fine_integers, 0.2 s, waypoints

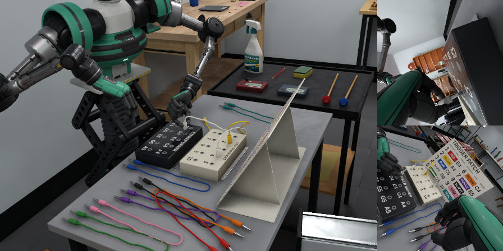R 369 -298 1043, -1 0 -100, 74 67 0, 18, tips 15 30 124, 21 63 125, 4 63 125, -12 64 122, -27 66 109. L 373 -25 894, 79 -50 -35, 52 85 -4, 2, tips 16 -34 125, 18 -57 126, 6 -45 62, -10 -43 56, -22 -42 51. Base. Camera 1230 -990 1550, -58 67 -46, 78 63 -7
36866,-29840,104256,-12656,-28670,20,1809,1468,3018,12444,2097,6332,12512,407,6323,12492,-1245,6380,12176,-2748,6622,10933,37318,-2526,89413,5009,18845,-3972,227,1605,-3388,12492,1759,-5712,12562,648,-4519,6246,-980,-4278,5618,-2163,-4207,5064,0,0,0

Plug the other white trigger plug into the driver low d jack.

36844,-29844,104263,-12656,-28669,16,1814,1464,3020,12447,2095,6337,12510,407,6309,12546,-1247,6374,12179,-2740,6607,10931,37382,-2654,89017,5017,18842,-3972,0,1801,-4977,11981,1865,-4240,11986,645,-4520,6237,-991,-4301,5613,-2127,-4208,5054,-2,3,-1
